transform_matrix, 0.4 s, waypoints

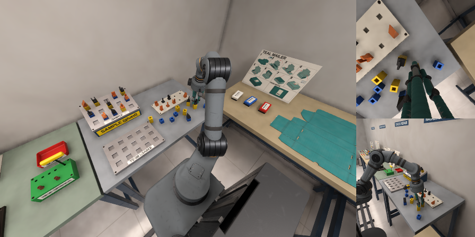R 447 -415 67, 13 -7 -99, 5 -100 7, 26. Base. Camera 0 119 653, 51 -42 -75, -64 -77 0
matrix: 0.990 0.050 0.134 0.447 0.059 -0.996 -0.067 -0.415 0.130 0.074 -0.989 0.067; gripper: 0.026
base: 0.000 0.000 0.000

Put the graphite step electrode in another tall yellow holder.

matrix: 0.990 0.050 0.135 0.447 0.059 -0.996 -0.068 -0.415 0.131 0.075 -0.989 0.061; gripper: 0.016
